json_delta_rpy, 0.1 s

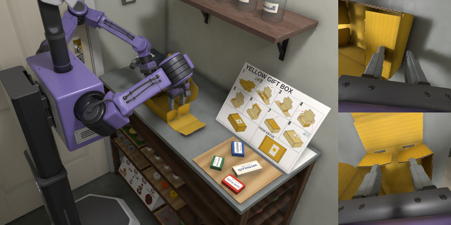R 501 -80 73, 1 8 -100, -100 -2 -1, 55. L 497 113 75, 1 -44 -90, -3 90 -44, 40. Base. Camera -228 -1040 980, 46 64 -62, 82 -58 1

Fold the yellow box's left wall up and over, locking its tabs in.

{"right": {"grip": 0.60}, "left": {"position": {"x": 0.7, "y": -0.6, "z": -2.1}, "rotation": {"roll": 2.8, "pitch": -0.4, "yaw": 0.0}}}
